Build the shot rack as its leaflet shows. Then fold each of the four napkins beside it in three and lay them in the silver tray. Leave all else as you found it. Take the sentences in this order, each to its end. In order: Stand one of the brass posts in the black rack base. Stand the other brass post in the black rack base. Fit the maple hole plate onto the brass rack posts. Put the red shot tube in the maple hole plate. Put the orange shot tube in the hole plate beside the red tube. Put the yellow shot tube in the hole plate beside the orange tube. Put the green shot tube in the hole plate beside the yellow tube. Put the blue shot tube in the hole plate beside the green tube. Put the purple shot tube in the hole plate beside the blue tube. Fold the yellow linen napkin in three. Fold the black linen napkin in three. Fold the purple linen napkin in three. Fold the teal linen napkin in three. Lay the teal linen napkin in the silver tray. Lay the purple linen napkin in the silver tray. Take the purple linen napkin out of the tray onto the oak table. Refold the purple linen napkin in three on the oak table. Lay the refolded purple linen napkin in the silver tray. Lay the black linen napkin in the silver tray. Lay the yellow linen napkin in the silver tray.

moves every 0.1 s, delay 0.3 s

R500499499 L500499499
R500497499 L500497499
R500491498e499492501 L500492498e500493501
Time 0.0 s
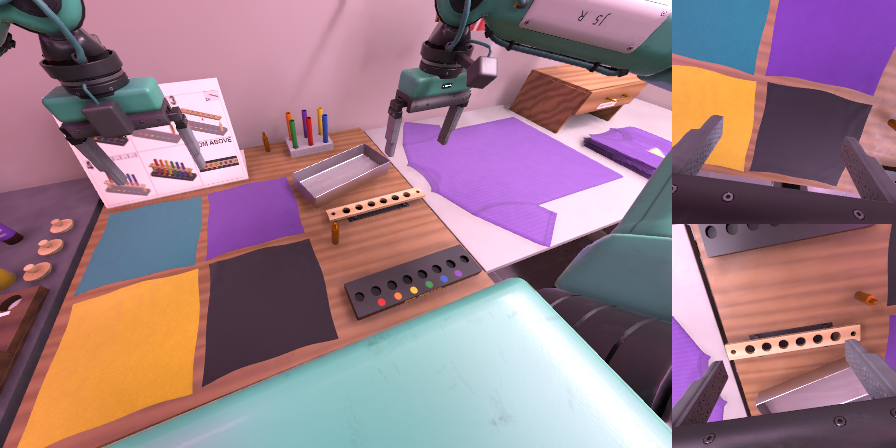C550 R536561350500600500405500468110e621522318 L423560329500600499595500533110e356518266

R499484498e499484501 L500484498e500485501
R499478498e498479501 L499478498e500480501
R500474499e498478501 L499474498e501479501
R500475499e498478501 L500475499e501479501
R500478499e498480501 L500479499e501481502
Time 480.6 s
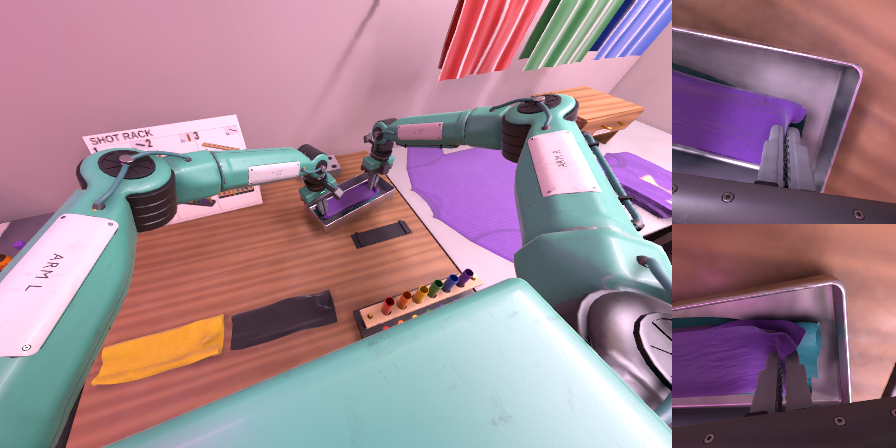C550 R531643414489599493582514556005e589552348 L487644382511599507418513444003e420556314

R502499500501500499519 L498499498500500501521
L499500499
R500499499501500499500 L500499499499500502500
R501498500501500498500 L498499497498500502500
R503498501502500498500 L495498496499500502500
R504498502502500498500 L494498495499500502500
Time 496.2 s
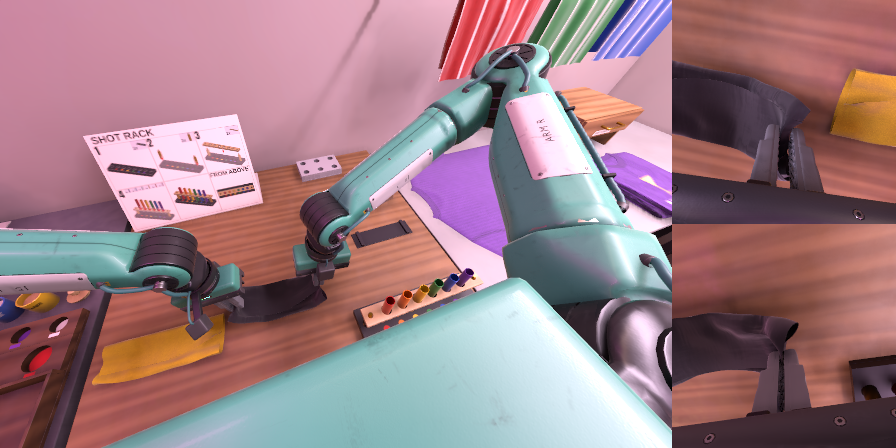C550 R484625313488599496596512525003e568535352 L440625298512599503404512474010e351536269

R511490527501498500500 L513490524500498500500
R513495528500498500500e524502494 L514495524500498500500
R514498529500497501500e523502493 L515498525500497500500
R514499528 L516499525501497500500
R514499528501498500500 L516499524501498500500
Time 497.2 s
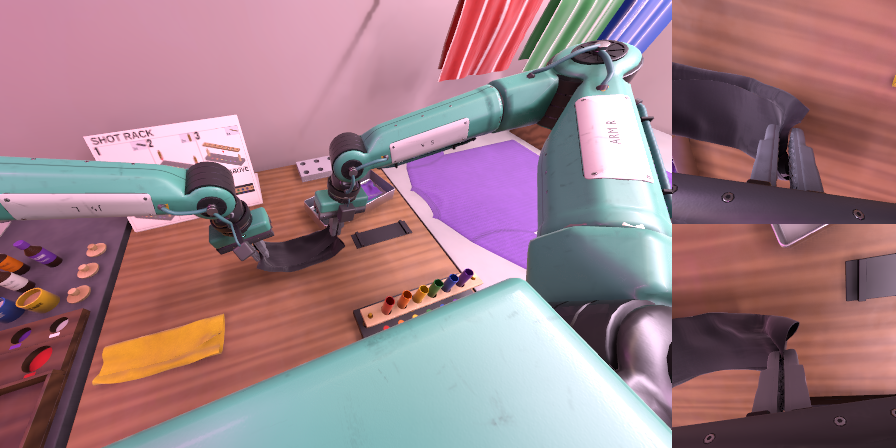C550 R496616342488599496593513533003e591534345 L453616323511599504406512467010e366531285

R514499528501498500500 L515499524500497500500
R513499528500497500500 L515499524501497500500
R513499528500497500500 L515499524501498500500
R513499527501498500500e504501498 L515499524501498500500
R513499528501498500500 L516499524501497499500
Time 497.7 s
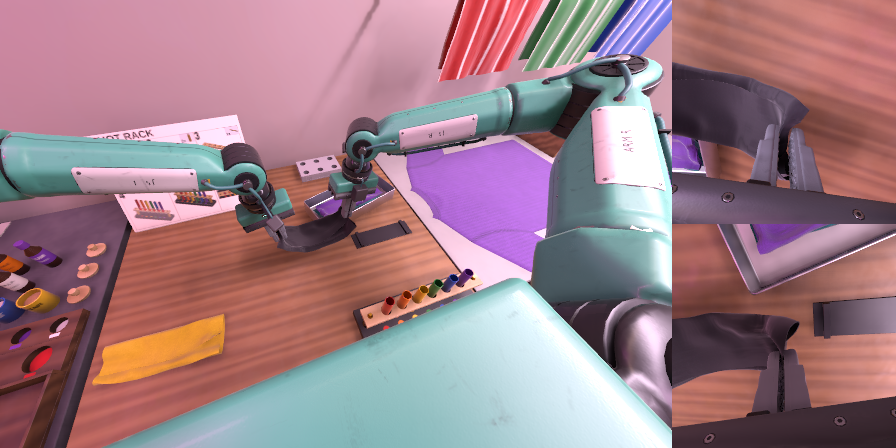C550 R504616358488599495592513537003e599537342 L462616337511599504408512463010e376533294

R513499528501498499500 L516499524
R513499528500498500500 L515499524500498500500
R513499528500497500500 L515499524500497500500
R514499528501497500500 L515499524501497500500
R513499527501498500500 L515499524501498500500
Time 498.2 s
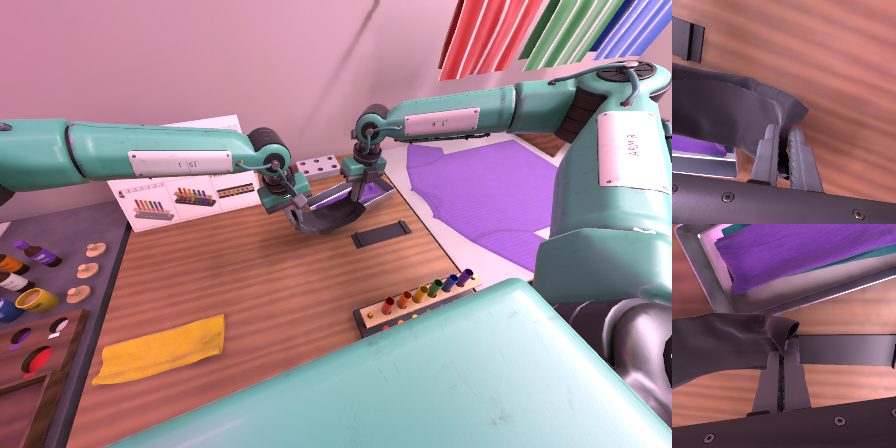C550 R512616373489599495590513541003e601538340 L471616351511599505410512459010e387535301

R513499527501498500500 L515498524500498500500
R513499527501497500500 L516499524500497500500
R513499528500497500500 L516499524501497500500
R513499528500498500500e491501505 L515499524501498500500
R513499527501498499500 L515499524501498500500
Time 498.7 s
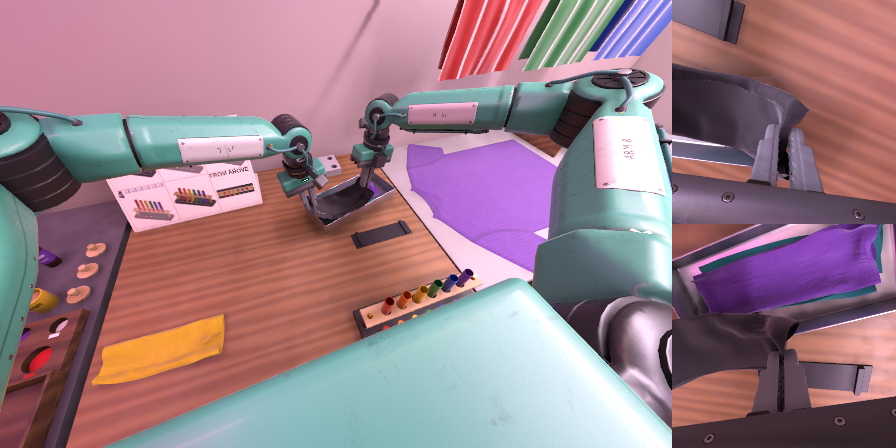C550 R520616389489599494588513545003e602541340 L480616364511599505412512455010e400539307

R513500527501498499500 L515500524501497500500
R512503526501498500500 L515502523
R510509522501498500500 L512508519501498500500
R508514516 L509514513
R504514507500499500500 L504515506
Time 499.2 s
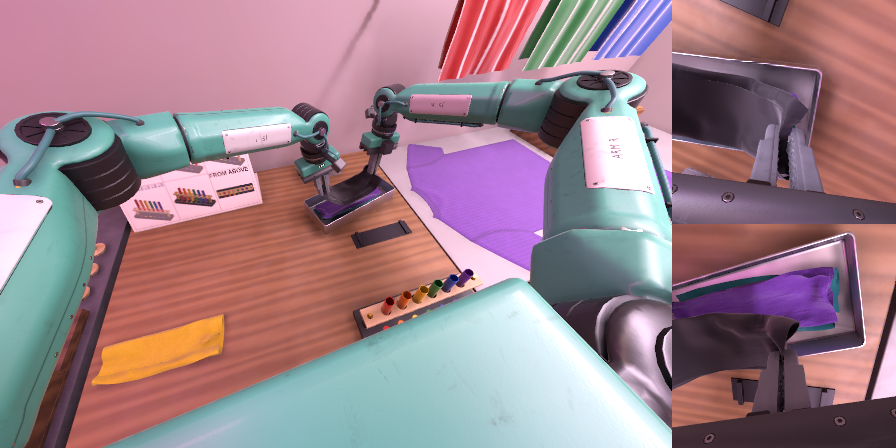C550 R528616404489599494586512550003e598542342 L489616378510599506414512450010e415543312

R500510501 L500512501
R499505498 L499506498
hold
hold
R500499499
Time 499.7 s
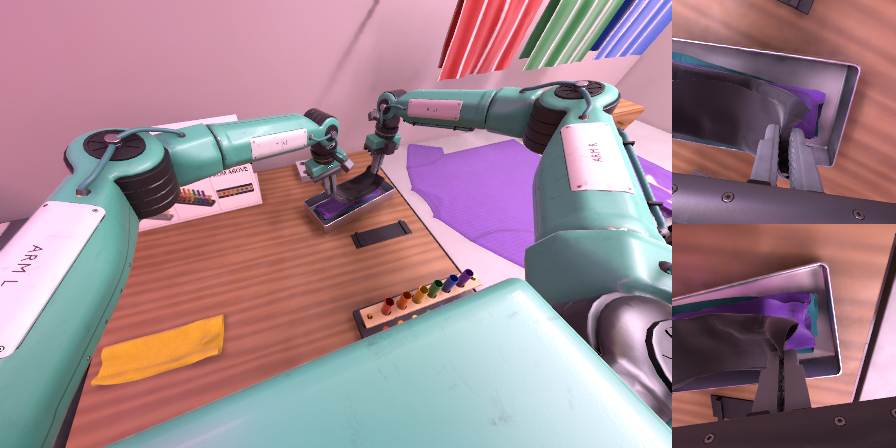C550 R532623412489599493585513552003e595546344 L493623384510599506415512449010e424549314

hold
hold
R498498498
L498498498
R499498498
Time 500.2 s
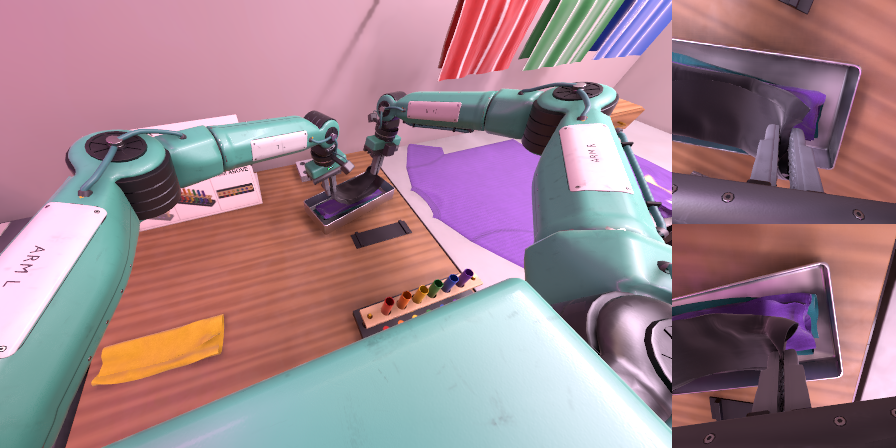C550 R532623412489599493585513552003e595546344 L493623384510599507415512449010e424549314

hold
hold
R499500499500499500500 L500501498500499500500
R499503499 L499504499
R499506500500498500500 L498507500500498500500
R499509500500497500500 L498509500500497500500
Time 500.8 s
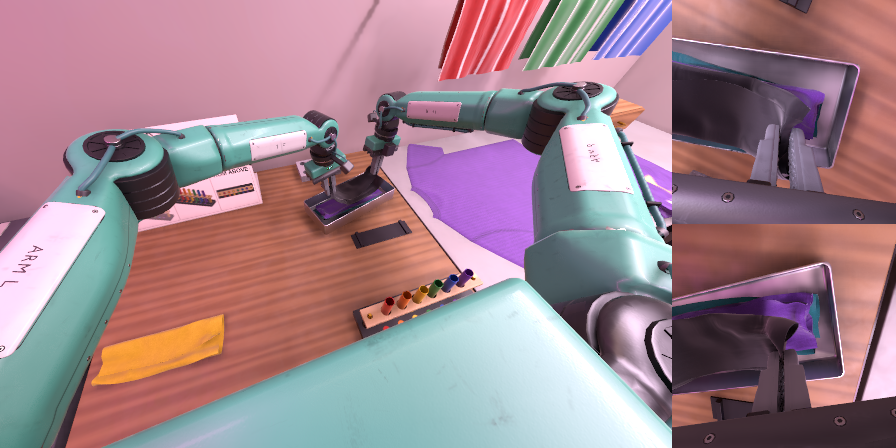C550 R531623412489599493585513552003e595546345 L493623384510599507415512449010e423549314

R499510500 L498511499500497500500
R499511501501498500500 L497511499500498500500
R500510502 L496511499
R501510502 L495511498
R501510502 L495511498
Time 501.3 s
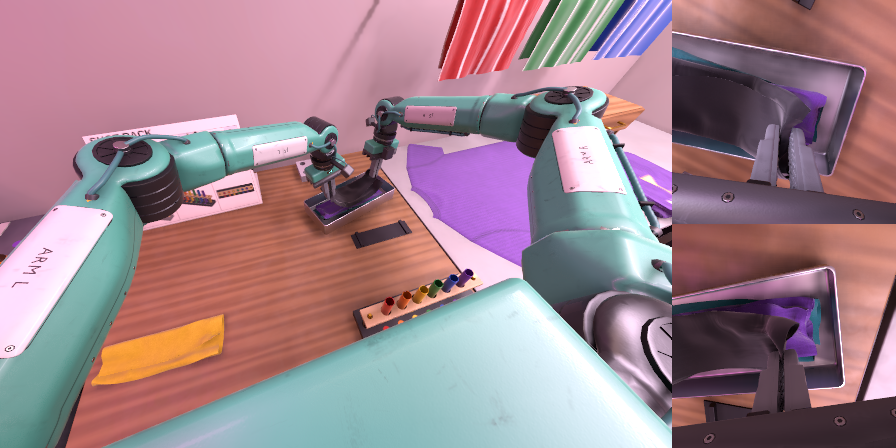C550 R531628412489599493583513554003e594548345 L492628385510599507417512445010e424552314

R501510502 L495511497
R502510502 L496511497
R502511502 L496511498
R501510501 L496510498
R501509501 L497510498
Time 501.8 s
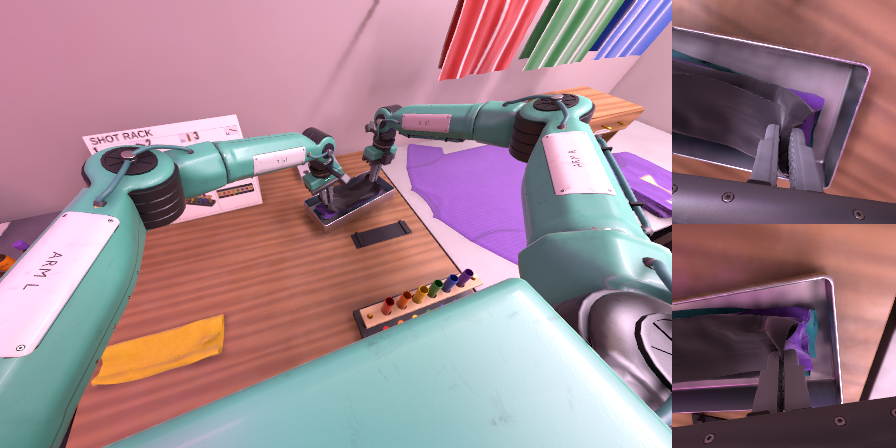C550 R532634414489599493582513556003e592552346 L490634385510599507418512445010e423555314

R501507500 L497508498
R500504499 L498505498
R500501499
hold
hold
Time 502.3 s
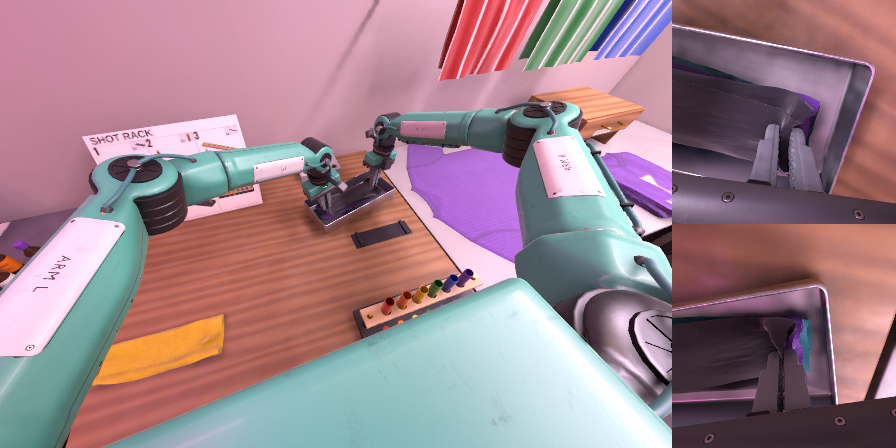C550 R533640415489599493582513556003e591555347 L489640384510599507418512445010e422559314

hold
R500499499500500500521 L499499498500499500518
L498500498
R500500499501500499500 L498500498499500501500
R501500500501500498500 L497500497
R502499501501500498500 L495499495499500502500
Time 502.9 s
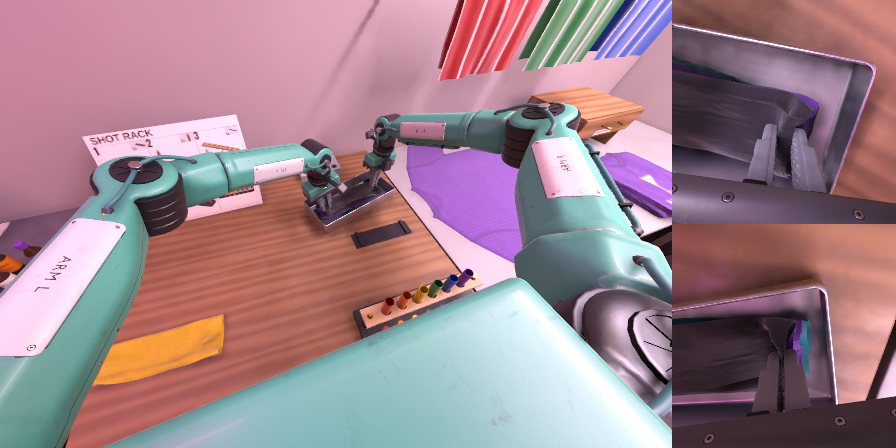C550 R533641415489599493582513556011e591555347 L489641384510599507418512444025e422559314

R503498501501500498500 L492499494499500502500
R503497501 L492498493
R503496501 L493496494e496496500
R502493501 L495493496
R501489500 L498489496
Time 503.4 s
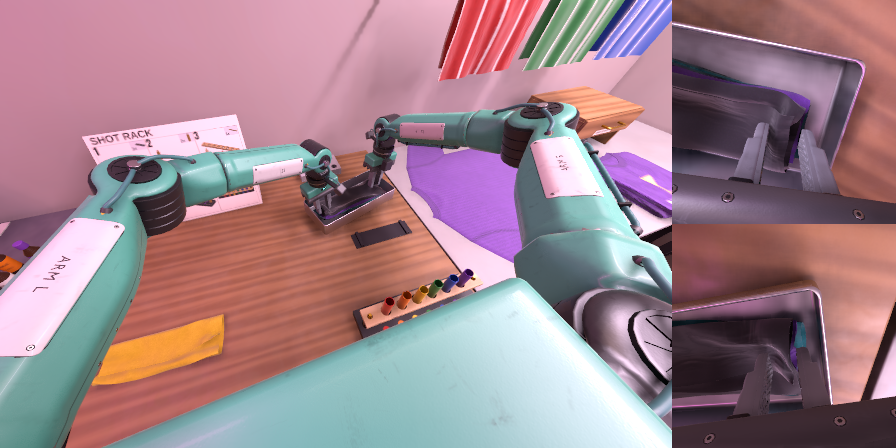C550 R534641416492600494582510556024e590555347 L487642383507600505418509444028e421559314

R500485499e498492500 L499486497
R499483498 L500483499
R498482497 L502482501
R497482497 L504482502
R497483497 L505483502
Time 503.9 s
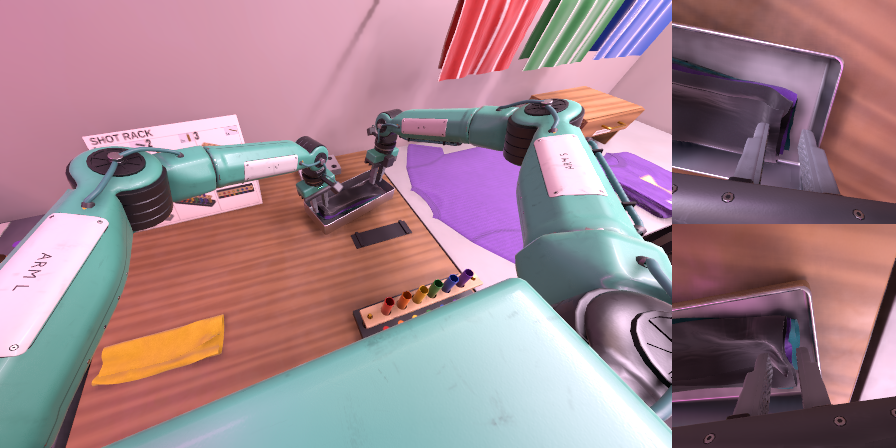C550 R535638417492600494582510556024e591553347 L485639381507600505418509444028e418555313

R497486497 L504486501
R498491497 L502492500
hold
hold
hold
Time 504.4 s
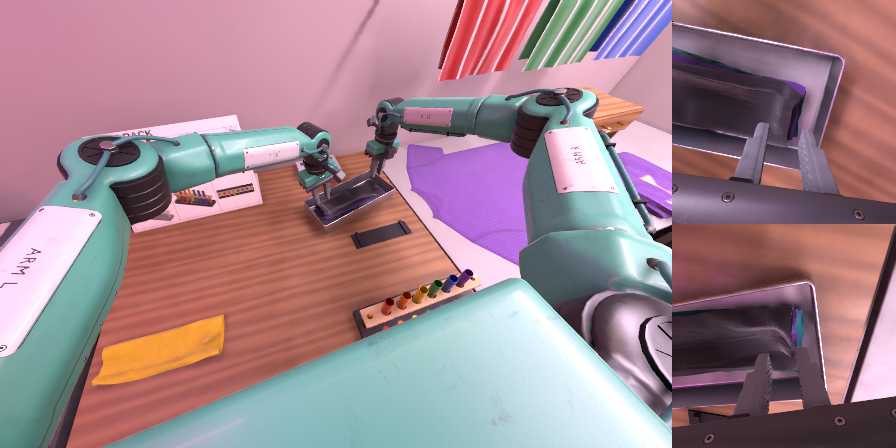C550 R534629416492600495582510556024e592549346 L487629383507600505418509444028e420551313

R495496493501500499515 L495496493500501501511
R490493486501501499500 L490493486499502501500
R483493477501502499500 L482493479499502501500
R477496470501503499500 L474496473500502500500
R472498466 L470499470500502500500
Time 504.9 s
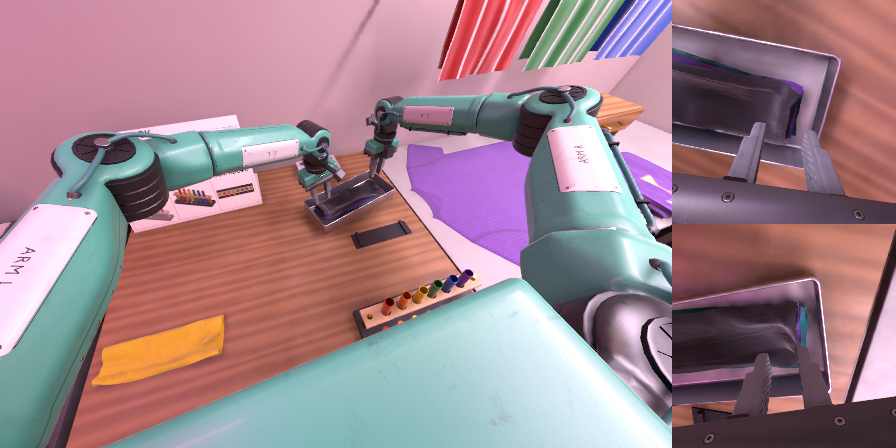C550 R532628414493600495583509556036e592548346 L485628381506600505417508445039e419550313

R471499465500502499500e495494501 L468500469500502500500
R471500464500503499500e491493503 L469501469499503500500
R471500463e491495503 L468501469499503500500
R471500463499502500500e489497504 L468500469500502500500
R471500463499503500500e487498505 L468501468500502501500
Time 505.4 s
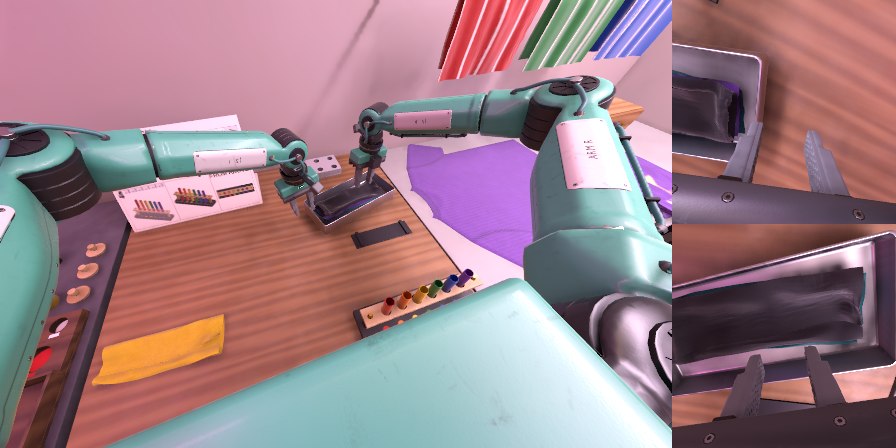C550 R519626399494600497585507552039e593544345 L471627367506600504415507448039e401544308

R471500464e486496505 L469501469499503501500
R471500464500502500500 L469500469499503500500
R471500464500502500500 L468501469
R471499464500502500500 L468501468500502500500e471494476
R471500464499502500500 L468501468500503500500
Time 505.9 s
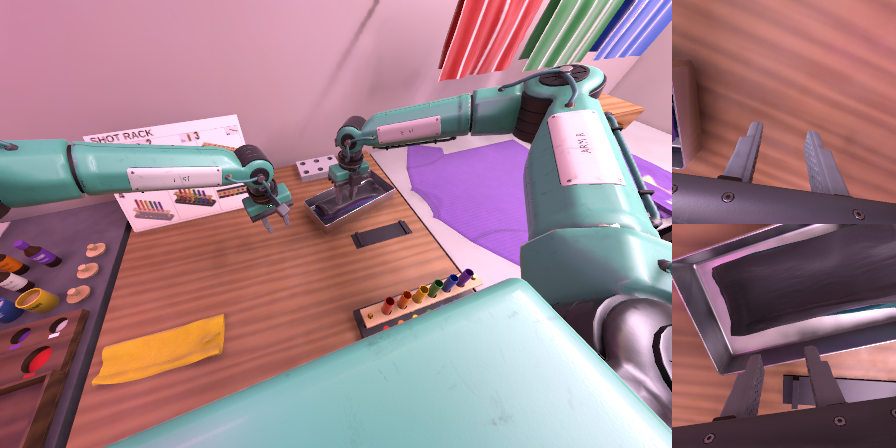C550 R503627380494600497587506548039e588541347 L454628352505600504412507453039e381540299

R471500464499503500500 L469500469
R472501464500503500500 L469501469499502500500
R472500464500502500500 L469501469499503501500
R471500464500502500500e468496505 L469501469499503501500
R471500464500502500500e465495504 L469501469
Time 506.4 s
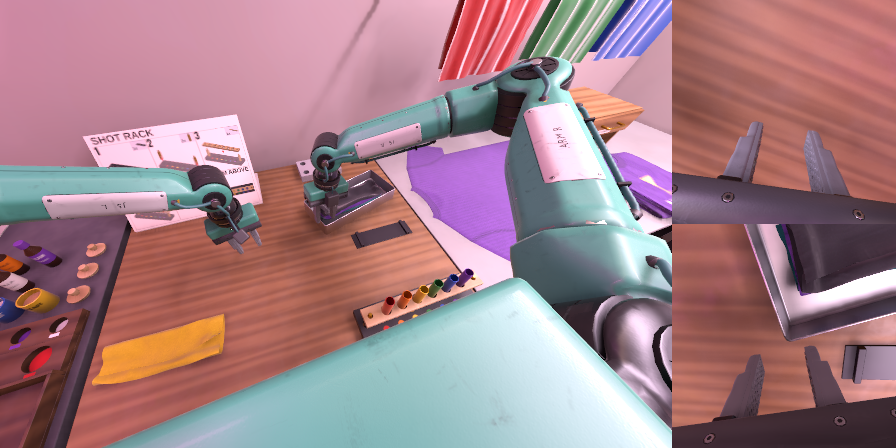C550 R487628362494600497590506544039e577540351 L436629336506600504411507456039e364537285

R472500464500502500500 L468501469500502500500
R472500464500503500500 L469501469500503500500e478501463
R472501465 L470500470e480501462
R472501465499502500500 L470501470499502501500e481503461
R473501465499502500500 L469501469499503501500e482506457
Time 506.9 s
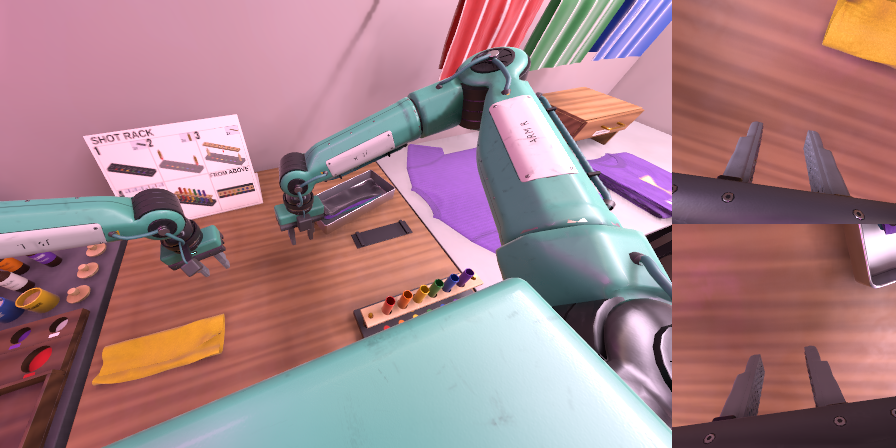C550 R471628343495600498592506540039e561537354 L419630320506600503408507460039e350538266

R473500465500503500500 L470500470500503500500e482513452
R473500464 L470501469500502500500e484520450
R472500464500502500500 L469501469500502501500
R472501465500503500500 L470501470500502501500
R473501466 L471501470500502500500e496519450
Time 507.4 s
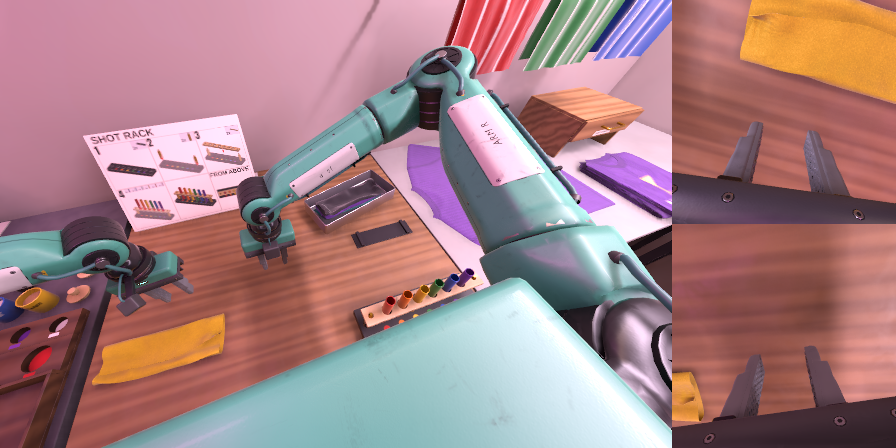C550 R454629325495600498593506535039e540537353 L401630304506600503407506465039e339540242

R473500466500502500500 L470501470499502501500e497520447
R473500465500503500500 L470501469499503501500e501516449
R473501465 L470502470
R473504466500502500500 L471505471500502500500
R476511469500502500500 L475511473500502500500
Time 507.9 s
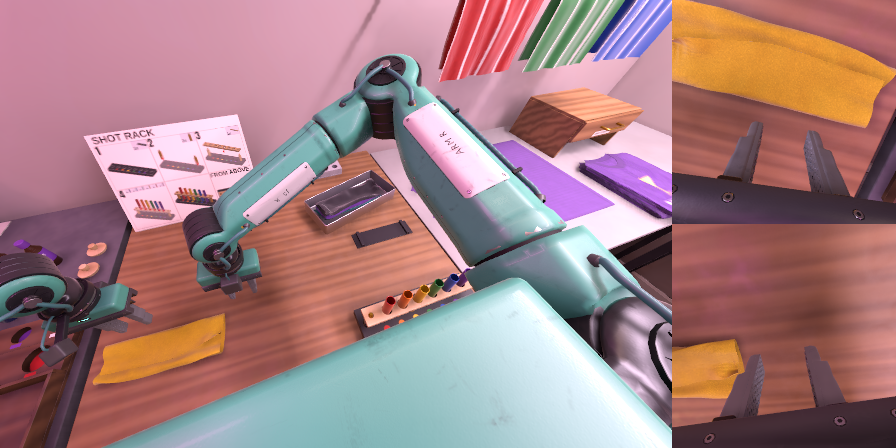C550 R440630308495600498595505532039e518538349 L386631290505600502405506468039e334551213

R480517473500502501500 L479517476500502501500
R486518481500502501500 L486517483
R492514489 L492513489500501501500
R497507495 L497506495
L500501498
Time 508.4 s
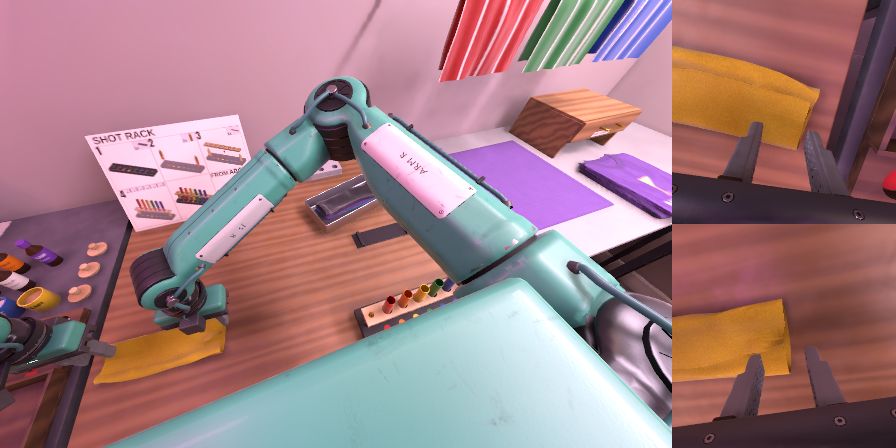C549 R425636290495600499596505528039e499543340 L370638274505600502404506472039e338558189

hold
hold
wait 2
R503499500 L503499501
hold
hold
